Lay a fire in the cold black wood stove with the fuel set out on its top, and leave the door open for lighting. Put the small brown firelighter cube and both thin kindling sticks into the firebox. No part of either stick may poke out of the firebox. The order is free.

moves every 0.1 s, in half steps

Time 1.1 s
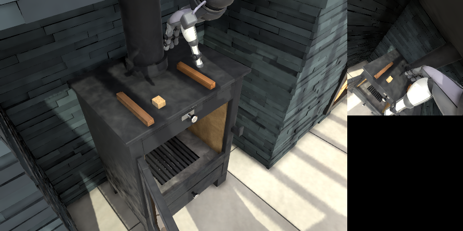C544 R498577374500600500437500577080t513490603i518589604m503590605r489590602e585509353

R500498498
hold
Ri501500500r500491501
Rm501500500r500464495
Ri502500500m502500500r502447472
Rr502458456
Rr502482465
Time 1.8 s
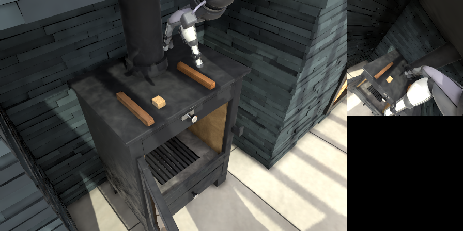C544 R498577374500600500437500577080t513490603i520589604m505590605r491536576e585509353

Rr501497483
Rr500499494
Rr500500495
R500504498
R500512498e500512500
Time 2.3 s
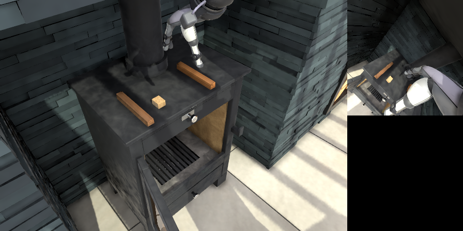C544 R498577374500600500437500577080t513489603i520589604m505590605r491533556e585509353

R500526498e500528500
R500540498e500542500
R500552500e498550500
R500560500e498552500
R500558498e498552500
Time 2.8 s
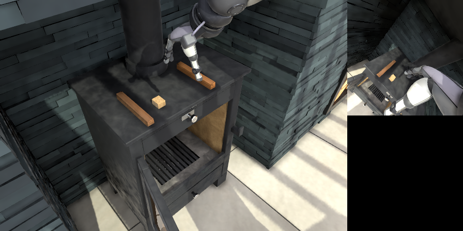C544 R498585374500600500437500577080t513489603i520589604m505590605r491534556e585517353

R500552498e500550500
R500548498e500550500
R500548498e500550500
R500546500e502550500
R500550500e500550500
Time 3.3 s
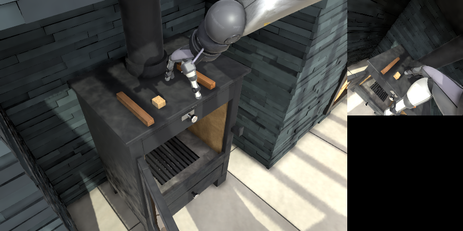C544 R498597373500600500437500577080t513489603i520589604m505590605r491534556e585529353

R502546500e502550500
R502552498e500552500
R500550498e500552500
R500550498e500552500
R500550498e500552500
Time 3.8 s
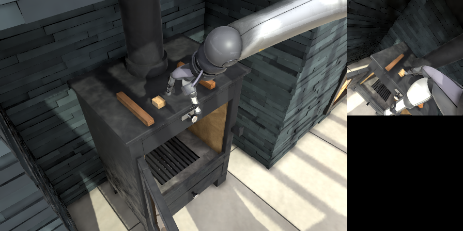C544 R498609374500600500437500577080t513489603i520589604m505590605r491534556e585540353

R500546498e502550500
R500534498e504548500
R500520498
hold
hold
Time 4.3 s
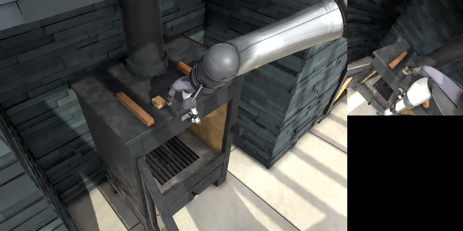C544 R498617374500600500437500577080t513489603i520589604m505590605r491534556e585549353

R498500502t500501500i500499500m500499500
R486504525502500502500t500509501i500492501m500491500
R471508550504502504500m500489500
R455512579508502505500t500507501i500493501m500495500
R445516598513504509500t500502500i500499500
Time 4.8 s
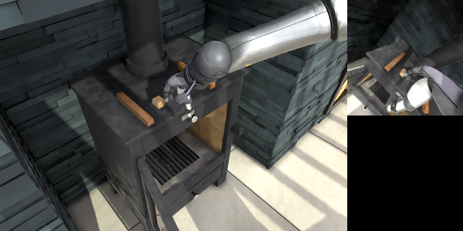C544 R494618381498600502437497578069t513498604i520581605m505580605r491534556e582553356

R443516604513504511500t500508501i500496500m500497500r500500499
R445514598513504511500t500502500i500498500m500497500r500501500
R454512583511504507500t500508501i500497501m500496500
R462508565508502505500t500498500i500501500m500499500r500500501
R479504540m500501500
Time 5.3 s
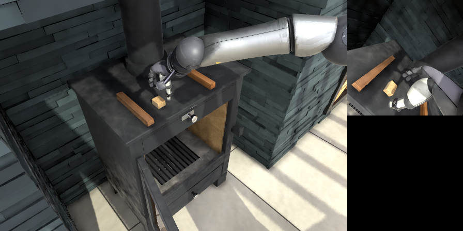C544 R482621402493599510440488579060t513504605i520578606m505577605r491534556e572567360

Rt500496499i500501499m500501500
R498498502
hold
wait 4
R500498496
hold
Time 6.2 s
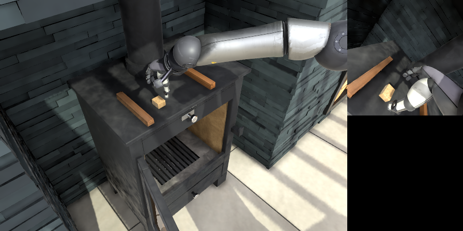C544 R481621404492599511440486579065t513500604i520578605m505578605r491534556e571569360

hold
hold
R498522502500496500500t500505500i500495500m500496500
R494544504500494500500t500506500i500494500m500495500
R496560504500494500500t500506500i500494500m500495500
R498556502t500506500i500494500m500495500
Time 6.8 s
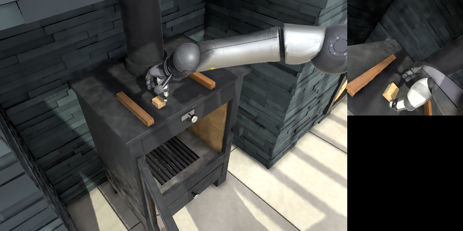C544 R480628405491599510438486577055t513506604i520573605m505574605r491534556e570572361

R500542498t500505500i500494500m500495500e492512499
R500528498t500505500i500495500m500495500
R500514498t500505500i500495500m500495500
Rt500504500i500495500m500495500
Rt500504500i500495500m500495500
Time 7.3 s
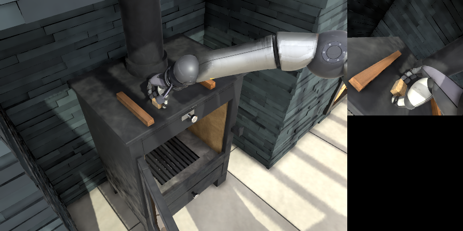C544 R480634405491599511437486577039t513513604i520564605m505566605r491534556e569574361

Rt500504500i500496500m500495500
Rt500504500i500496500m500495500
Rt500504500i500496500m500495500
Rt500499500i500501500m500495500
R500496498t500504499i500499499m500498499r500500499
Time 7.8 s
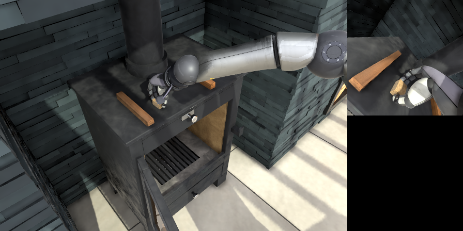C544 R480634405491599511437486577032t513515605i520560605m505560606r491534556e569574361

R500486498t501510498i500497499m500497498r500500498
R500470498t501516497i499494499m500495498r500500497
R500450498m500494498
R502440498i499493499m500493498r500500498
R502452500r500500498
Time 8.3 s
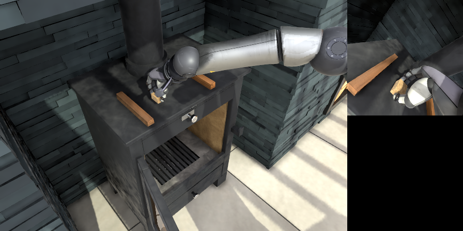C544 R480627405491599511437486577029t513518604i519560605m505560605r492534553e570571361

Rr500500498
R500492498r500500498
hold
Rr500500498
R504498496
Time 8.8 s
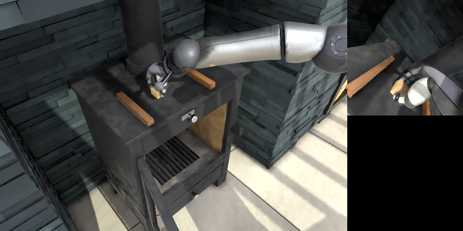C544 R480624405491599511437486577029t513518604i520560605m505560605r492534550e570570361

R517498483
R536496467r500501498
R559494448502494500500
R576492433500490500500e567416483
R585494424500484500500
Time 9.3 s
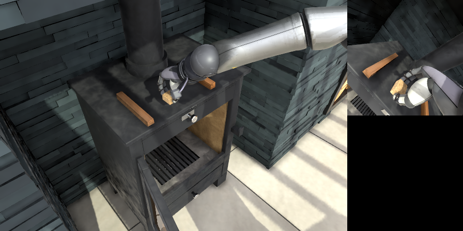C544 R489624397491599511435485575029t513518604i520560605m505560605r492535547e578559360

R587496422500480500500t500513497r500501499
R587502422500480498500
R581512426498480498500
R562530444498484498500
R541544461498488500500
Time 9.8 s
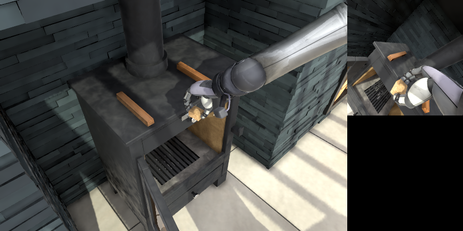C544 R507625381489599510425485565029t513518604i519560605m505560605r491536546e593546355

R521538479
R509520489500496498500
hold
R500500498
hold
hold
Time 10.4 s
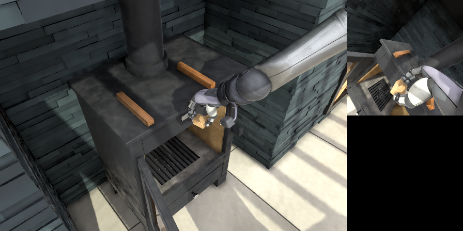C544 R510630379489599509423486562029t513518604i519560605m505560605r491536546e594547356

hold
hold
R498500500
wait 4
R500502498
R500510498e500510498
R500518498e500520498
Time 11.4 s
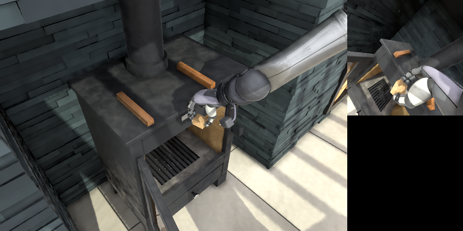C544 R509631379489599509423486562029t513518604i519560605m505560605r491536546e593547356

R500528500e502530498
R500534500e502536500
R500544500e500544500
R500552498e498550502
R500560498e496554504
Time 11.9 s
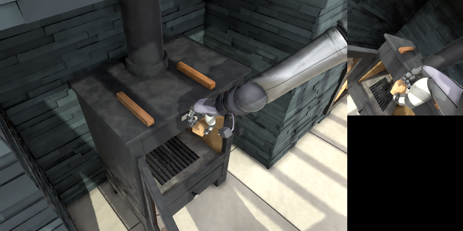C544 R509640379489599509423486562029t513518604i519560605m505560605r491536546e593556356

R500558498e496554504
R500552498e498550502
R500548498e500548500
R500546498e500548500
R500544498e502548498
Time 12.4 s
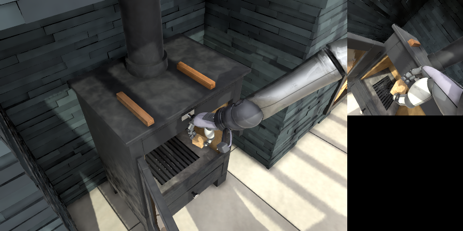C544 R509652379489599509423486562029t513518604i520560605m505560605r491536546e593567356

R500546500e502550498
R500552500e500552500
R500552500e500552500
R500552498e500552500
R500548498e500552500
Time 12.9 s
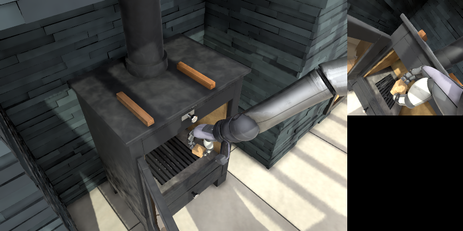C544 R509663379489599509423486562029t513518604i519560605m505560605r491536546e593579356

R500548498e502550500
R500550498e500550500
R500550498e500550500
R500548500e500550500
R500550500e500550500
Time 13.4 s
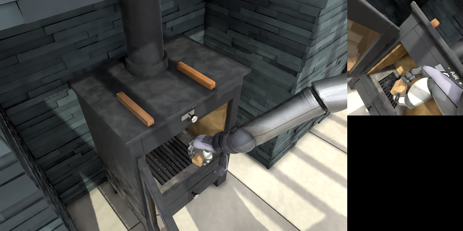C544 R509674379489599509423486562029t513518604i519560605m505560605r491536546e593590356

R500548500e500550500
R500548498e500550500
R500548498e500550500
R500548498e500550500
R500548500e500550500
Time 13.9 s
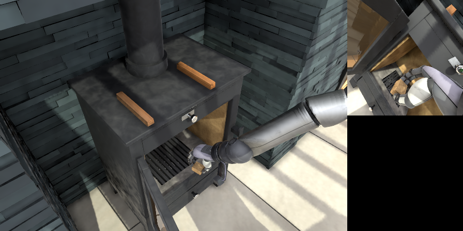C544 R509686379489599509423486562029t513518604i519560605m505560605r491536546e593601356

R500550500e500550500
R500550500e500550500
R500548498e500550500
R500546498e500548500
R500544498e500546498
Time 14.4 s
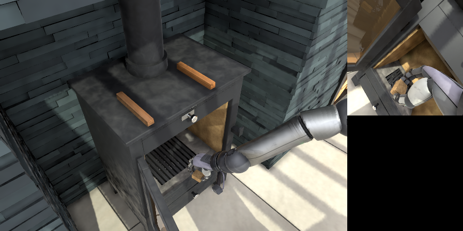C544 R509697379489599509423486562029t513518604i519560605m505560605r491536546e593612356

R500544500e500548500
R500548500e500548500
R500548500e500550500
R500548498e500550500
R500546498e502548498
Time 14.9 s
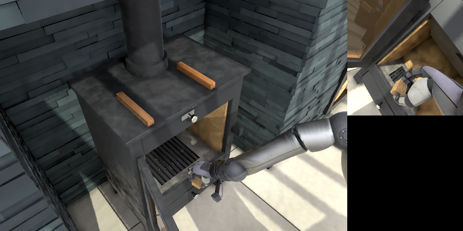C544 R509708379489599509423486562029t513518604i519560605m505560605r491536546e593623356

R500540498e504546496
R500534500e504542496
R500524500e504530498
R500514500e502518500
Re500508500
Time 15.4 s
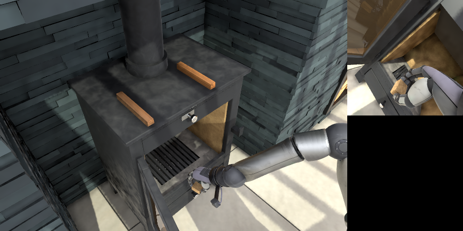C544 R509715379489599509423486562029t513518604i519560605m505560605r491536546e594631356

hold
hold
R507522510500498500500
R514546525500494500500
R514570551500488500500t502513497i500493498
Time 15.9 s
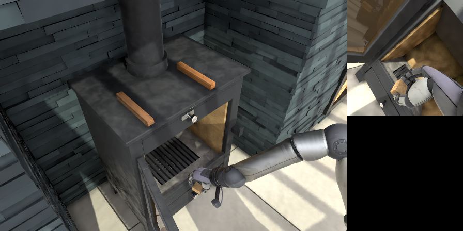C544 R510717380489599509423486562029t513518604i520560605m505560605r491536546e594633358

R505578572500482500500
R488574591500478500500
R473564604500476500500
R460548611500478500500t501514497m499494499
R448532614502480502500
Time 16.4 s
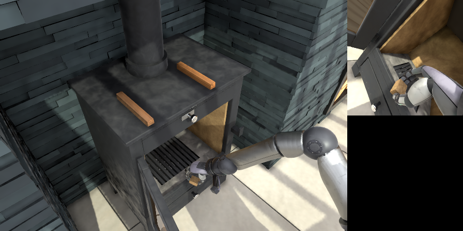C544 R507734401489599506414487549029t513517604i520559605m505560605r491536546e586646366

R436518613502486502500
R431516607502490502500
R434528591
R445544574
R463558547
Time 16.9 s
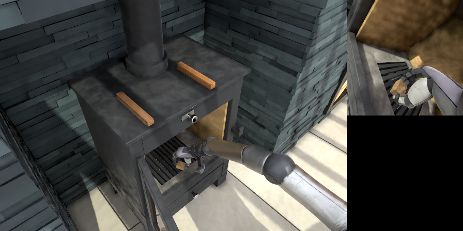C544 R494741423488599505410487542029t513517604i520559605m504560606r491536546e565669362

R482560523
R493550509
R498536504
hold
R500506500
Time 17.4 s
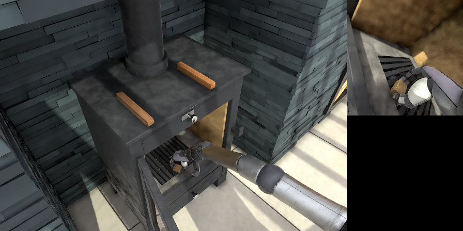C544 R492751426487599506410486542029t513517604i520559605m504560606r491536546e564684364

hold
hold
Rt500507499i500497499m500497499
R500496500t500499500i500499500m500499500
R500494500t500498500i500501500m500502500
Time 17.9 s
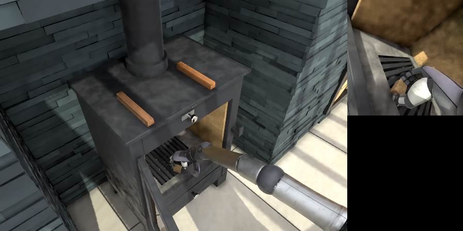C544 R492751426487599506410486542031t513515604i520560605m505560606r491536546e564684364

R500490500t500498500i500503500m500503500
R500470498t500497500i500504500m500504500
R502448494t500493500i500508500m500509500r500499502
R512430475t500492500i500509501m500510500r500499504
R527426450i500508501r500499504
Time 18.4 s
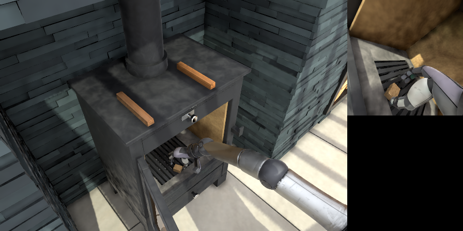C544 R493742424487599506411486542049t513508604i520570605m505571606r492535549e564675363

R541440419502496500500r500499505e532354476
R551462396506490500500m501501500r500499505
R558482382510484497500
R557490374512476497500r500500502e654454576
R555484374516470497500r500500501e656492579
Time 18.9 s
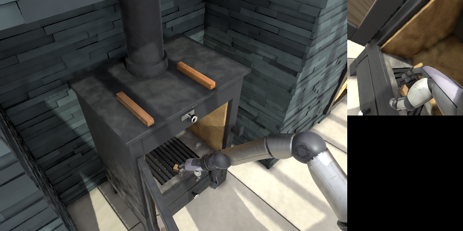C544 R503736404487599510408484535053t513506604i520572606m505572606r492534555e583650367

R552474382518468501500
R543462403516472501500
R533454428512480501500
R521460456506488500500
hold
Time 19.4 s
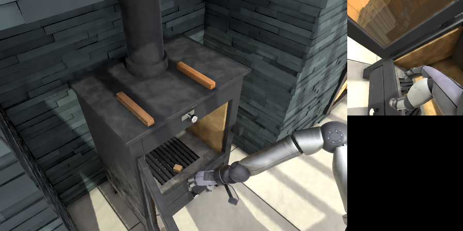C544 R512727384484597519403481515053t513506604i520572606m506572606r492534555e603647373

hold
R502500498500500500500
hold
hold
hold
R498496500
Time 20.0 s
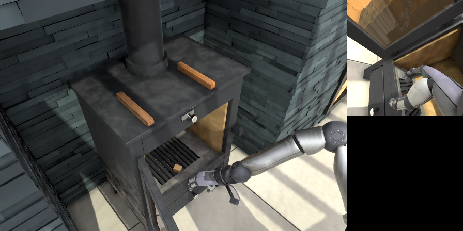C544 R513727384484597519403481514053t513506604i520572606m506572606r492534555e604646372

R498490500e500492500
R500480500e500482500
R500470500e500472502
R500462500e500462502
R500452500e500454500
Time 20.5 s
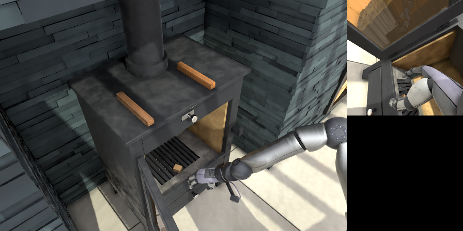C544 R512723384484597519403481514053t513506604i520572606m506572606r492534555e604641372

R500444498e500444496
R500436498e499436490
R500440498e499440492
R500446500e500446496
R500450500e500452500
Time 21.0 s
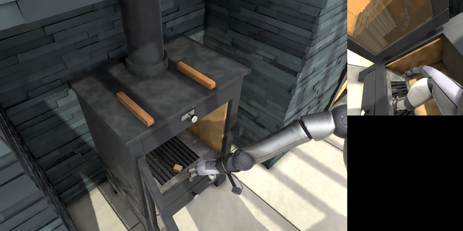C544 R512710384484597519403481514053t513506604i520572606m506572606r492534555e603629371

R500452500e500454502
R500450500e500452502
R500450500e500450502
R500446498e500448500
R500448498e500450500
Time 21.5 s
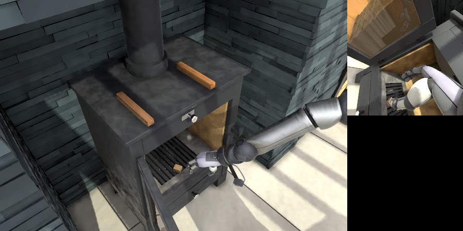C544 R512699384484597519403481514053t513506604i520572606m506572606r492534555e603617371

R500450498e500452500
R500452500e500454502
R500450500e500450500
R500448500e500450500
R500446498e500448498
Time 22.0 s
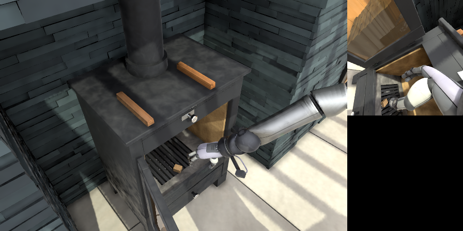C544 R513689384484597519403481514053t513506604i520572606m506572606r492534555e604606371

R500448498e500450500
R500448498e498448500
R498448498e498448500
R498446498e500448500
R500450500e500452502
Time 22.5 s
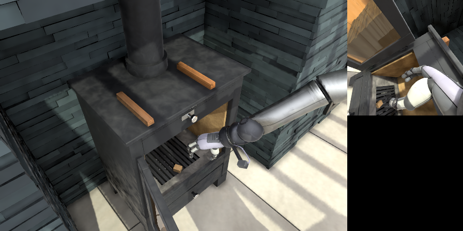C544 R512676384484597519403481514053t513506604i520572606m506572606r492534555e603595371

R500448500e500450500
R500450500e500452500
R500450498e500452500
R500452498e500452502
R500448498e500450500
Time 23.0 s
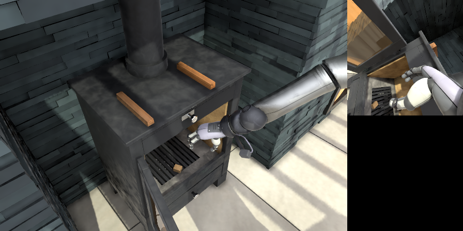C544 R512665384484597519403481514053t513506604i520572606m506572606r492534555e603584371

R500450498e500450500
R500450498e500450500
R500454498e500454504
R500460498e501462510
R500470500e501472510
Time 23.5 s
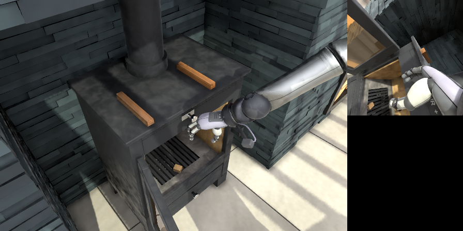C544 R512654384484597519403481514053t513506604i520572606m506572606r492534555e603573372

R500480500e500482506
Re500492500
hold
hold
hold
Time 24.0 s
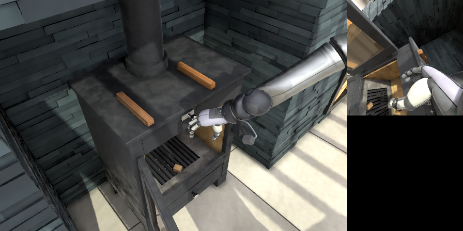C544 R513652384484597519403481514053t513506604i520572606m506572606r492534555e604571373

R500492498
R502472500504494500500
R504446502508488499500
R506418504512480499500
R506400506516472501500
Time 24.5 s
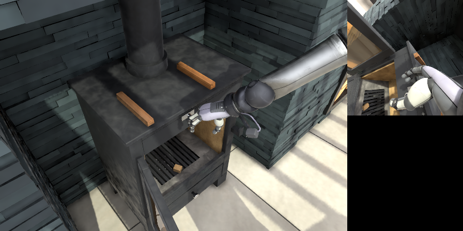C544 R513647385483596520402481509053t513506604i520572606m506572606r492534555e604563366

R507396516520468501500
R508404528522466500500
R507420544524466500500
R506436558524464498500e491488479
R503454570522464498500e486506507
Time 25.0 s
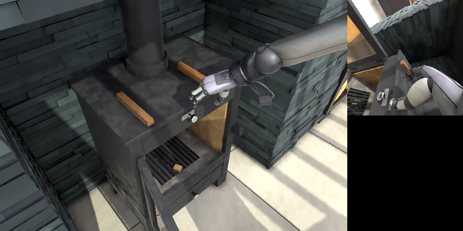C544 R514625392475592531404481478053t513506604i520572606m506572606r492534555e602552352

R499470578522464500500e486522527
R498486582522464500500
R498496588522466500500
R499500594522466500500
R499502600522466500500
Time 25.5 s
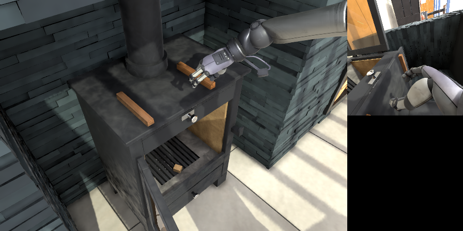C544 R514621409466586537413486453053t513506604i520572606m506572606r492534555e598560361

R497502600520468501500
R497502596518474501500
R496500584514482501500
R499498566510490501500
R499496540
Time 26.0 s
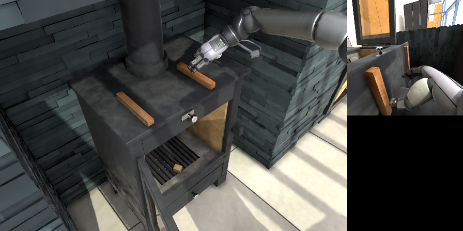C544 R513622431458581540425494434053t513506604i520572606m506572606r492534555e590578372

R499496516502498500500
hold
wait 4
R500496498
R500494498
hold
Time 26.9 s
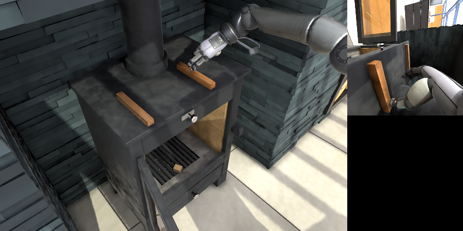C544 R513621434457581541426494433053t513506604i520572606m506572606r492534555e589581373

hold
R500498496
hold
hold
R498522502t500506500i500497499m500495499
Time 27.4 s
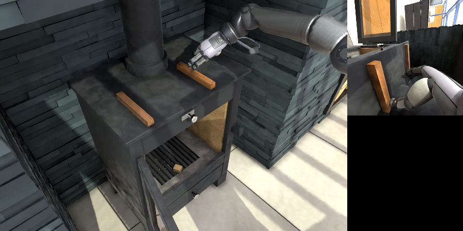C544 R513621434457581541426494433053t513506604i520572606m506572606r492534555e589581373

R498546504
R498562504i500495500m500495500
R498558502t499504500i500495500m500495500
R498544498t499504500i500495500m500495500
R500528498t500504500i500495500m500495500
